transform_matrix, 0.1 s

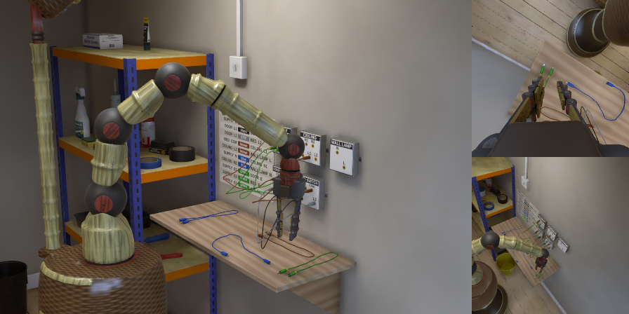R 386 -440 140, -4 2 -100, -20 98 3, 30. Base. Camera -1266 -1382 854, 80 55 -24, 57 -82 0
matrix: -0.978 -0.203 -0.037 0.386 -0.204 0.979 0.024 -0.440 0.031 0.031 -0.999 0.140; gripper: 0.030
base: 0.000 0.000 0.000

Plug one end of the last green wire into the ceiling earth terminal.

matrix: -0.998 0.065 -0.023 0.387 0.065 0.998 0.002 -0.439 0.023 0.001 -1.000 0.096
